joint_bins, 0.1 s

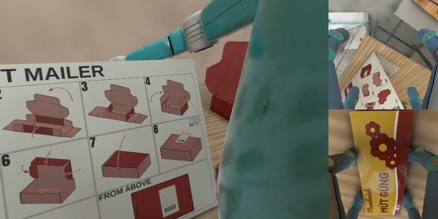R joints 60 59 -74 74 -96 70 3, 520 -392 792, 1 0 -100, -91 -41 -1, 80, tips 0 -47 123, 45 0 123, 0 46 123, -46 0 123. L joints 110 71 -83 111 -63 90 106, 404 235 1128, 2 -1 -100, 71 71 0, 113, tips 0 63 123, 63 0 123, 0 -63 123, -64 0 123. Torso joints 443. Base. Head -57 27. Camera 126 -77 1065, 48 -75 -45, -84 -54 0

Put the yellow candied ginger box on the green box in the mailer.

129 131 129 132 129 130 130 131 128 128 128 128 128 128 128 128 128 128 128 128 128 128 128 128 128 128 128 229 128 128 128 128 128 128 128 128 128 128 128 128 128 128 128 128 128 128
